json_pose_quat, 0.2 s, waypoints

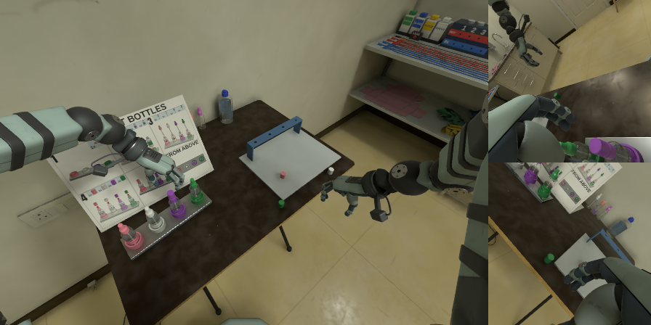R 444 -252 141, -10 2 -99, 74 66 -6, 56, tips 12 5 105, 20 74 106, 5 74 105, -8 34 55. L 493 218 165, -5 -2 -100, 12 99 -2, 49, tips 12 -8 104, 20 -70 105, 5 -70 105, -8 -34 55. Base. Head 0 48. Camera 133 0 661, 67 0 -75, 0 -100 0
{"right": {"position": [0.444, -0.252, 0.141], "rotation": [0.049, -0.409, -0.911, 0.012], "gripper": 0.056, "thumb": [0.012, 0.005, 0.105], "index": [0.020, 0.074, 0.106], "middle": [0.005, 0.074, 0.105], "ring": [-0.008, 0.034, 0.055]}, "left": {"position": [0.493, 0.218, 0.165], "rotation": [0.022, -0.058, -0.998, 0.011], "gripper": 0.049, "thumb": [0.012, -0.008, 0.104], "index": [0.020, -0.070, 0.105], "middle": [0.005, -0.070, 0.105], "ring": [-0.008, -0.034, 0.055]}, "base": [0.000, 0.000, 0.000], "head": [0.000, 0.838]}

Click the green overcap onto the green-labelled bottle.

{"right": {"position": [0.447, -0.225, 0.108], "rotation": [0.061, -0.397, -0.916, 0.018], "thumb": [0.013, 0.005, 0.104], "middle": [0.006, 0.074, 0.105]}, "left": {"gripper": 0.050}}
